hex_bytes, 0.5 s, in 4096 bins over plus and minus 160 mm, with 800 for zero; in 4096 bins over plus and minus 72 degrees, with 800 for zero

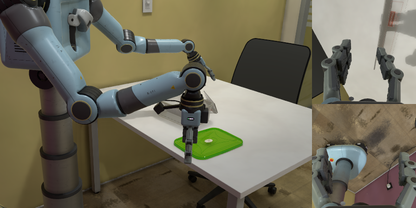R 105 468 854, 0 100 0, -14 0 -99, 104. L 291 498 1699, 56 83 8, -82 56 -11, 45. Camera 647, 1 35 94, 100 -2 0

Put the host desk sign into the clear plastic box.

7EE80DA8E8067F18000008019449E2800800800912
